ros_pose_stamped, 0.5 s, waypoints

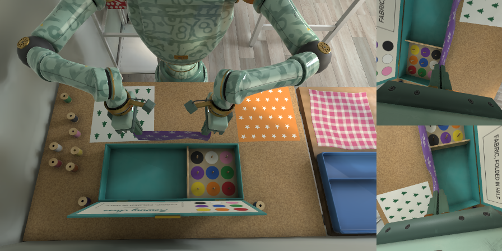R 530 -134 186, 19 20 -96, 98 0 20, 2. L 531 77 186, 18 -21 -96, -98 1 -19, 2. Base. Camera 775 1 842, -37 3 -93, 1 100 3
right_pose: {position: {x: 0.5300, y: -0.1343, z: 0.1857}, orientation: {x: -0.692, y: -0.708, z: -0.141, w: 0.002}}
right_gripper: {position: 0.0019}
left_pose: {position: {x: 0.5311, y: 0.0767, z: 0.1859}, orientation: {x: 0.690, y: -0.710, z: 0.139, w: 0.008}}
left_gripper: {position: 0.0019}
base: {forward: 0.0000, left: 0.0000, turn_left: 0.000}

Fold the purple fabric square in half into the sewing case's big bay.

right_pose: {position: {x: 0.5998, y: -0.1801, z: 0.1874}, orientation: {x: -0.684, y: -0.708, z: -0.172, w: -0.032}}
right_gripper: {position: 0.0051}
left_pose: {position: {x: 0.6014, y: 0.0303, z: 0.1879}, orientation: {x: 0.682, y: -0.710, z: 0.175, w: -0.026}}
left_gripper: {position: 0.0047}
base: {forward: 0.0000, left: -0.0001, turn_left: 0.000}
